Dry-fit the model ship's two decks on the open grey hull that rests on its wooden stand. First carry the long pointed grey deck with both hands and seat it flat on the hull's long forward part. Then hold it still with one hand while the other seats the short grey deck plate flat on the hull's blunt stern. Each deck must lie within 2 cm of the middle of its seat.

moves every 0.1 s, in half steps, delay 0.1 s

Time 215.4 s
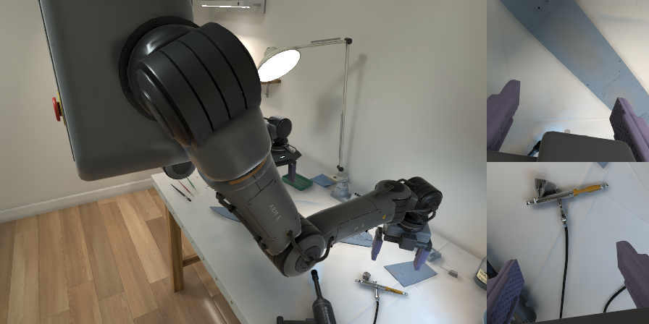C526 R609642404504600509595499470094e528588358 L541637492510599496591493540094e459594448

hold
B501502506
B504507520
B508514537
B511520551
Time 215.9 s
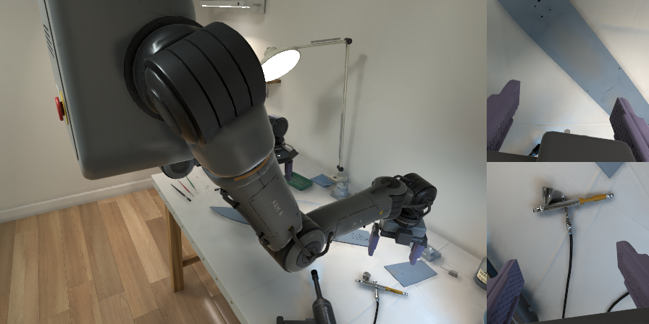C526 R608642412503600509597499474094e528588361 L536637497510599496590493544094e457594449

B512523559
B512523558
B510519550
B507514537
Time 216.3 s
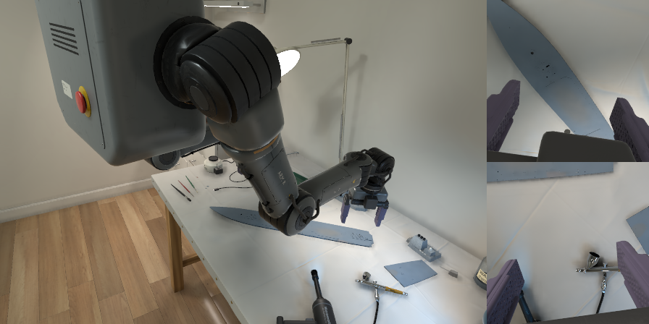C526 R599642451502600509600499491094e529588385 L513637522510599498581493559094e444594460

B504507519
B504503511
B508505520
B516510538
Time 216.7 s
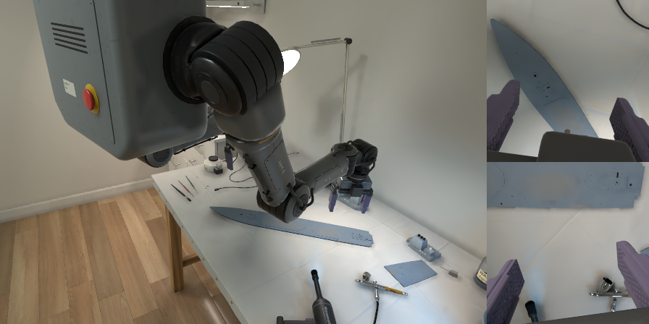C526 R595642463501600509600499498094e529588396 L505637529511599499577493564094e438594464

B522515553
B525518559
B524517557
B520514548
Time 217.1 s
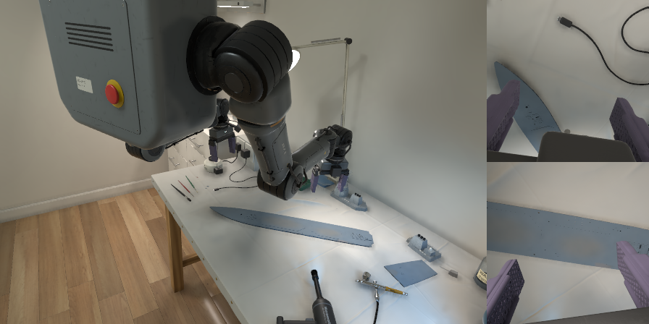C526 R583642498500600509599499514094e529588417 L484637548511599501566492575094e429594472

B513509532
B505504514
hold
hold
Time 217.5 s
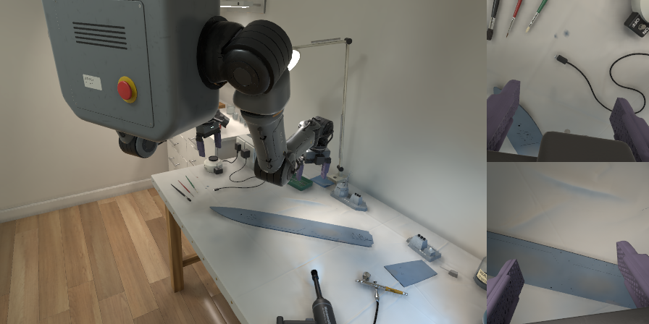C526 R575642514499600509598499522094e528588433 L472637556511599501559493580094e423594477

hold
hold
hold
hold
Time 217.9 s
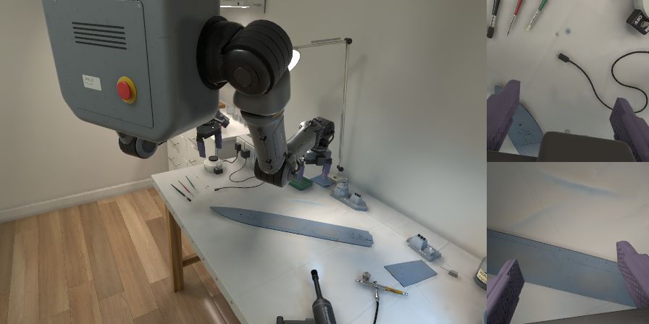C526 R575642513499600509598499521094e528588432 L472637555510599501559493580094e423594476

hold
R500500500500498500500
R501500499500496500500
R506500497500490497500
R510502496499484496500
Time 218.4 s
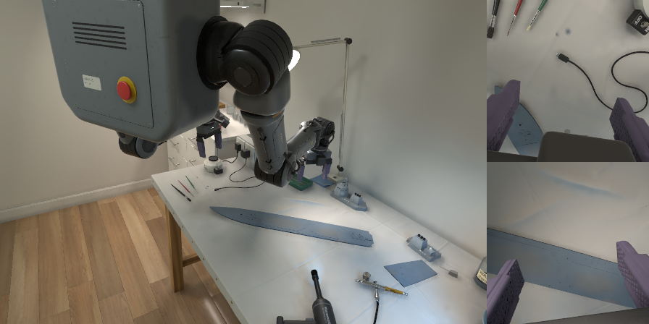C526 R576642513499600509597499524094e528588432 L472637556510599501559493580094e423594477

R511502494499480496500
R513502493499474496500
R514504492499468493500
R518504490499464493500
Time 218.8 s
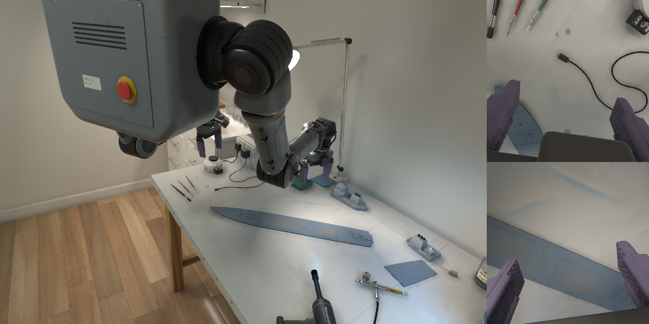C526 R578642512501600508591496541094e529589431 L472637556510599501559493580094e423594477

R520502489497460494500
R523502489496456493500
R524504487496450490500e510498496
R527504485496446490500
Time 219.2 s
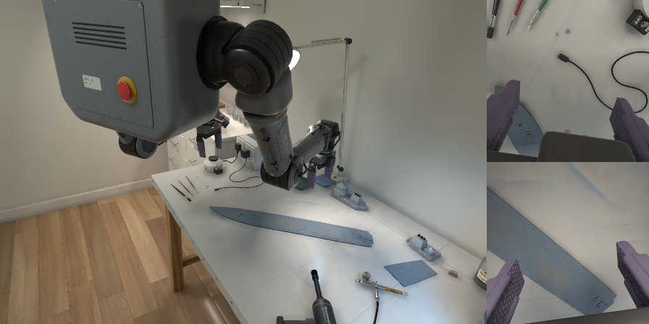C526 R583643509505600507573492568094e532589429 L472637556511599501559493580094e423594477

R527504485493442490500
R531504483493440490500
R533504482492436491500
R531504480490434490500e516500490
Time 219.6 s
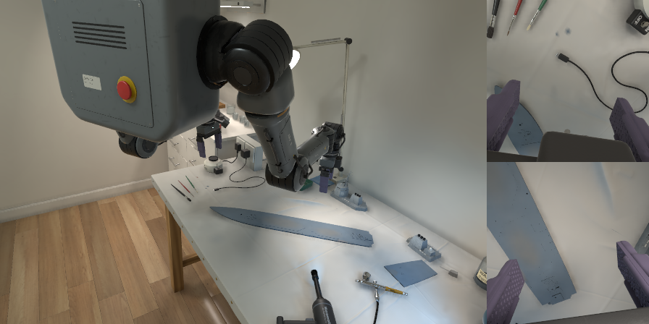C526 R589644506509599505535492593094e535589427 L472637556511599501559493580094e423594477

R534502480489430489500e514500492
R531502480487428490500e517500489
R535502479486426491500e520498486
R537502478485424490500e520498486
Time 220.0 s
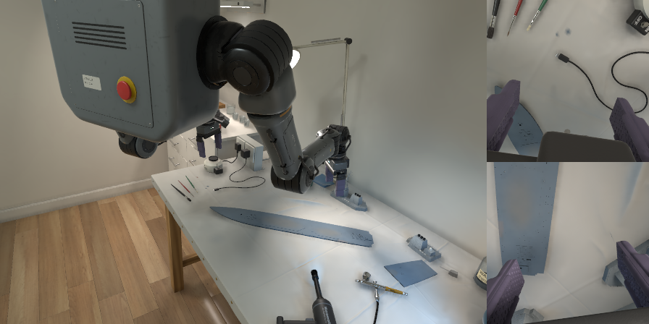C526 R596645502515599503482500598094e538589425 L472637556510599501559493580094e423594477

R535500479483424491500e520498486
R534500478482424493500e520498486
R536500476482424493500e518498485
R534500478480424494500e518496485
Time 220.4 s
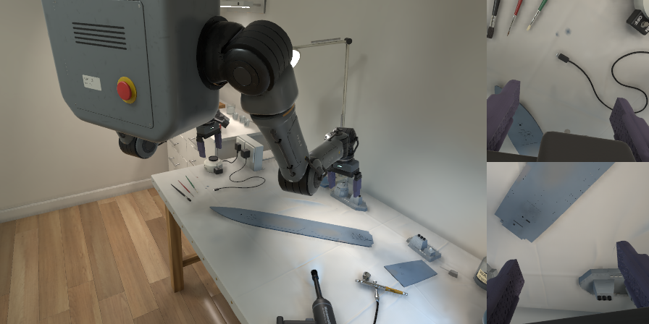C526 R605645497520598500431514571094e543588422 L472637556510599501559493580094e423594477

R533500476479424493500e518496485
R534500478479424493500e518496485
R531500478477426494500e518496485
R530498476477428497500e518496485
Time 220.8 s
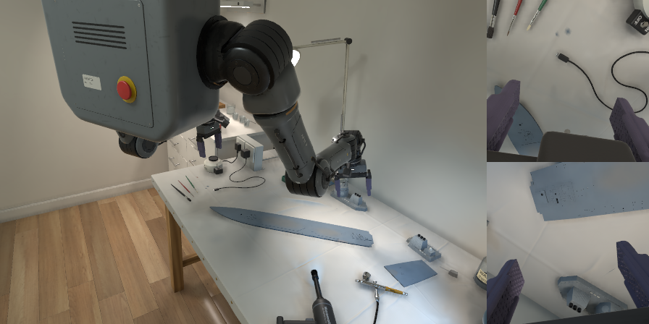C526 R612645491526597498405526518094e547587418 L472637556510599501559493580094e423594477

R530498476477430497500e517496486
R530498476477434497500e516496487
R527500479477436497500e516496487
R526498480477440497500e516496487
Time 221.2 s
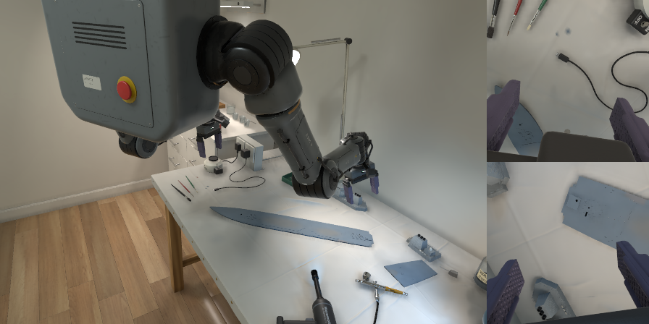C526 R618644486530595496410526464094e550586415 L472637556510599501559493580094e423594477

R523498480479444498500e513496487
R521498482480446500500e511496489
R521498482480450500500e511496489
R518496485482454498500e511496492
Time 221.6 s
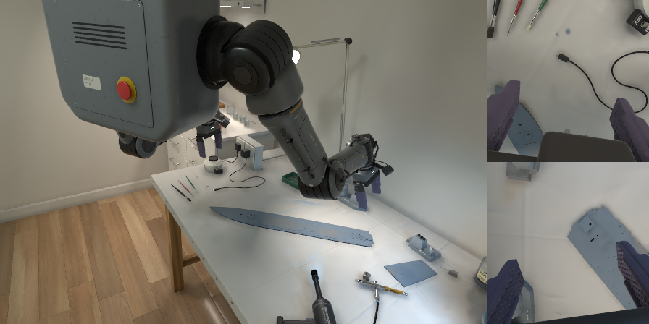C526 R623644482533594494435518426094e553585412 L472637556510599501559493580094e423594477

R517496486483458500500e510496490
R516498487484464501500e510496493
R514498489486468500500e507498493
R511498492489472500500
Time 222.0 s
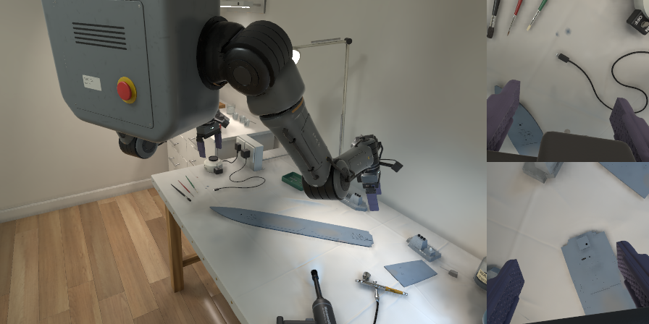C526 R627643479535593492460507408094e556585410 L472637556510599501559493580094e423594477

R509498492492478500500
R507498493494484500500
R504500496494488500500
R501500499
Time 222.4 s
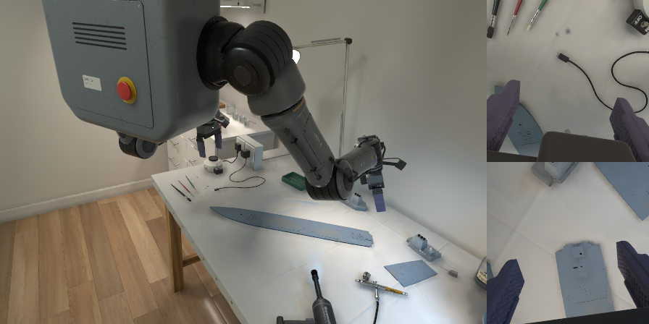C526 R629643477536593492475501403094e557584409 L472637556510599501559493580094e423594477

R500498500500498500500
R501500499
hold
hold
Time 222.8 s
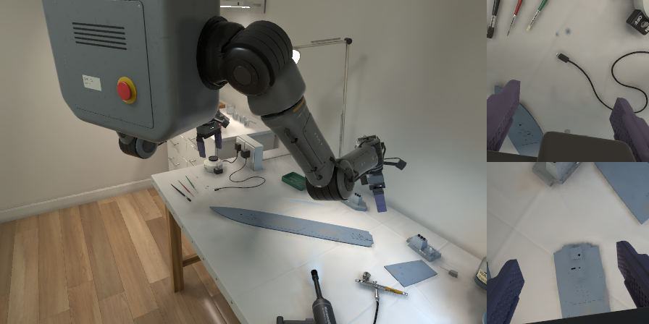C526 R629643477536593492478500403094e557584408 L472637556510599501559493580094e423594477

hold
L501500499500502500500
L504500496500508500500
L511502492501518501500
L518504485503528503500
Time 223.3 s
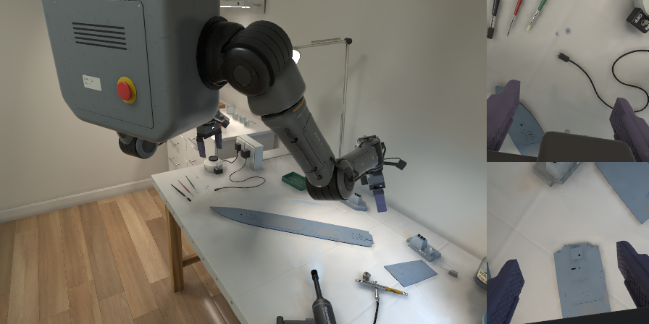C526 R629643477537593492477501403094e557584409 L473637555510599501561493579094e423594476

L524504479503536503500
L528504475504546501500
L534504469504556501500
L538506465503564503500e506500494
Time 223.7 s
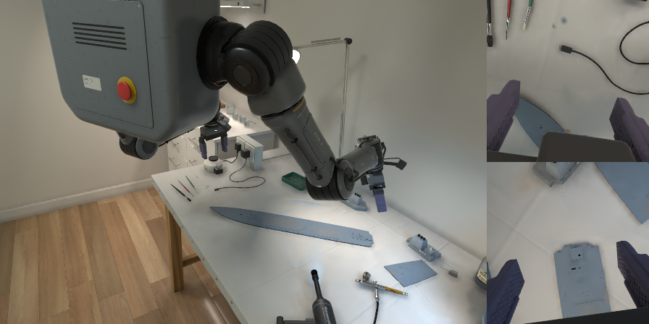C526 R629643477537593492477501403094e557584409 L478638551509600501581492559094e424595475

L541506459503570503500e504500496
L543506455506576503500e504500490
L546508449506582503500e506500489
L546508447503584503500e509500489
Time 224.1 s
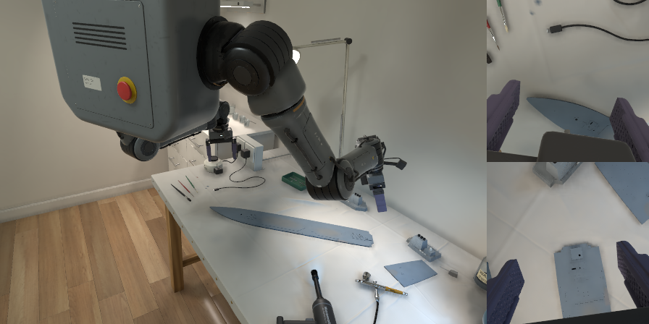C526 R629643477537593492477501403094e558584409 L486639542507600500599493509094e425595473

L544506445503586503500e509502489
L541506442503586503500e507502487
L539508442503586503500e507500487
L539508442503586503500e507500487
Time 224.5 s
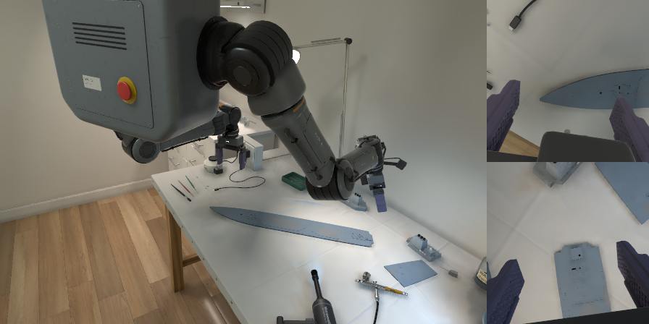C526 R629643477537593492477501403094e558584409 L496641530504600499585496447094e426595471

L536508442503582503500e507500487
L533506445501576501500e504500487
L529506449501572501500e506500489
L524504453501566501500e504502490
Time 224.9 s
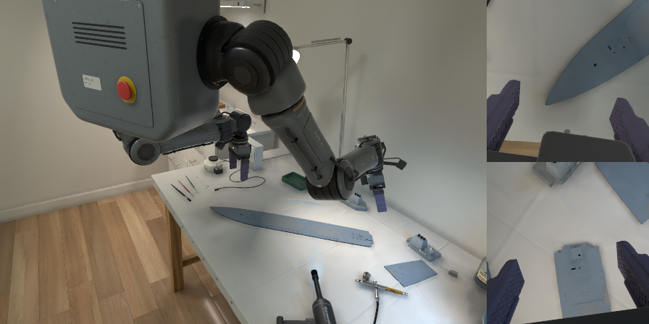C526 R629643477537593492477501403094e558584409 L504643517502600499537499407094e428595468

L520504458501556501500e503500492
L516504465501548501500e503500492
L511504472500540500500e503500494
L509502477499530501500e503500494
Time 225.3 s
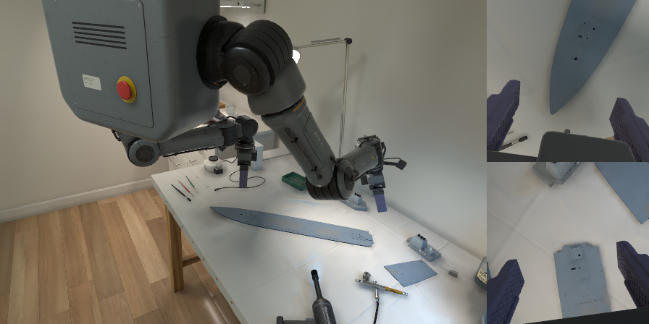C526 R629643477537593492477501403094e558584409 L509644508500600500493500400094e428595466

L507500484500518500500
L503500494500508500500
hold
L500500500
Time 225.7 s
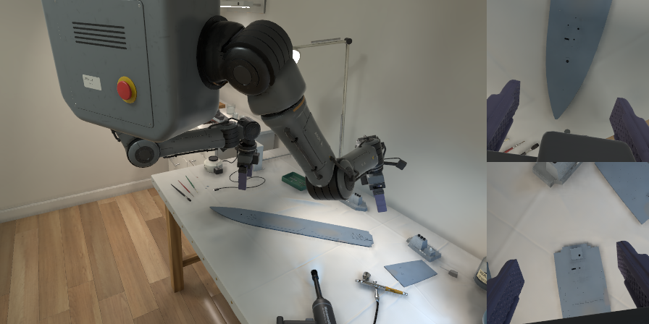C526 R629643477537593492477501403094e558584409 L510644505500600500478500403094e429595465

hold
hold
R499502501e497506503 L500502500
R500514500e497516503 L500514500e500514503
R500530500e499530501 L500528500e500528503
